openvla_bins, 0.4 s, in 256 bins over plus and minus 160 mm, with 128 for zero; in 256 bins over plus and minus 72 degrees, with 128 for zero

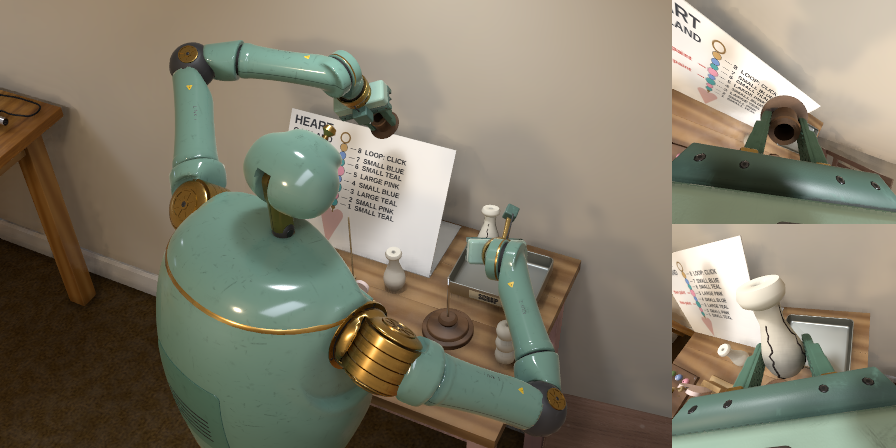R 311 40 1955, -1 -13 99, 100 3 2, 49. L 96 -217 2012, 44 36 82, 90 -18 -40, 35. Base. Camera 2290, -7 -74 -67

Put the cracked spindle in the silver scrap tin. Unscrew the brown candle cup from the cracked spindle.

165 133 162 103 133 141 92 127 126 128 128 128 128 1 128 128 128
